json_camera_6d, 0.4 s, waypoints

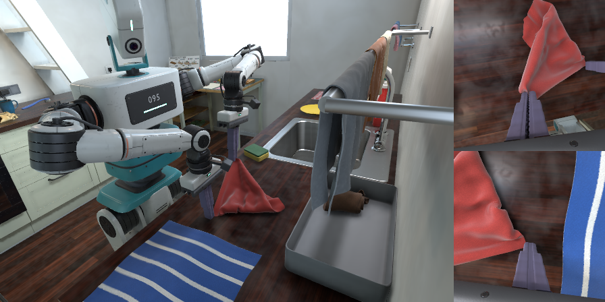R -54 191 802, 11 87 49, -57 45 -68, 0. L 20 21 919, -1 94 33, -52 28 -81, 2. Base. Camera 1444, -6 -90 -44
{"right": {"position": [-0.054, 0.191, 0.802], "rotation": [0.812, 0.208, -0.545, -0.573, 0.453, -0.682], "gripper": 0.000}, "left": {"position": [0.020, 0.021, 0.919], "rotation": [0.852, 0.178, -0.492, -0.523, 0.277, -0.806], "gripper": 0.002}, "base": [0.000, 0.000, 0.000]}

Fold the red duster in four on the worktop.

{"right": {"position": [-0.054, 0.192, 0.802], "rotation": [0.812, 0.209, -0.545, -0.575, 0.450, -0.684], "gripper": 0.000}, "left": {"position": [0.021, 0.023, 0.923], "rotation": [0.852, 0.180, -0.492, -0.524, 0.277, -0.806], "gripper": 0.000}, "base": [0.000, 0.000, 0.000]}
